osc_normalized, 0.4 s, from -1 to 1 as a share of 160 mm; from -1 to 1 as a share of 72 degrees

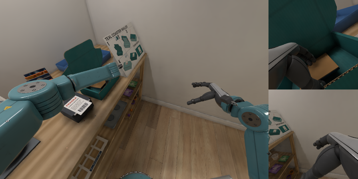R 446 -335 126, 53 50 -69, 78 -61 15, 96, tips 15 -12 123, 21 106 124, 4 106 125. L 700 136 39, 28 9 -96, -49 -84 -22, 56, tips 15 -8 124, 21 -79 125, 4 -79 125. Base. Camera 180 -11 483, 68 -10 -73, -14 -99 0

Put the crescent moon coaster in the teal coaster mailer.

[0.000, 0.000, 0.000, 0.000, 0.000, 0.000, -1.00, 0.000, 0.000, 0.000, 0.000, 0.000, 0.000, 0.000, 0.000, 0.000, -0.002, 0.000, -0.066, -0.048, 0.046, 0.006, -0.33, -0.001, -0.001, 0.003, 0.000, -0.031, 0.000, 0.000, -0.026, 0.000, 0.000, 0.000, 0.000]
